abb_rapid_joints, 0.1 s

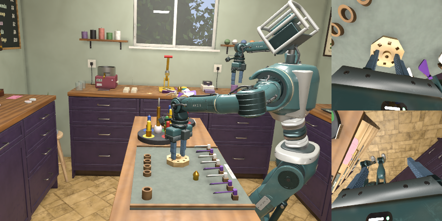R joints -22 128 34 113 -55 83 -141, 383 -291 1139, 0 0 -100, 0 -100 0, 110. L joints 84 100 -97 114 86 -78 3, 304 485 922, -1 0 -100, -19 -98 0, 42. Torso joints 418. Base. Camera -249 1377 1368, 56 -80 -24, -81 -58 4
T_ROB_R: MoveAbsJ [-21.6,128.3,34.0,112.6,-54.8,82.8,-141.2], vmax, fine, tool0;
T_ROB_R: g_MoveTo 110.0;
T_ROB_L: MoveAbsJ [83.9,99.9,-96.7,113.8,86.0,-78.3,3.2], vmax, fine, tool0;
T_ROB_L: g_MoveTo 42.3;
Set_torso [418.0];
Set_base [0.0,0.0,0.0];

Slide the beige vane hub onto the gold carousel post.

T_ROB_L: MoveAbsJ [83.9,99.9,-96.7,113.8,85.9,-78.3,3.3], vmax, fine, tool0;
T_ROB_L: g_MoveTo 2.3;
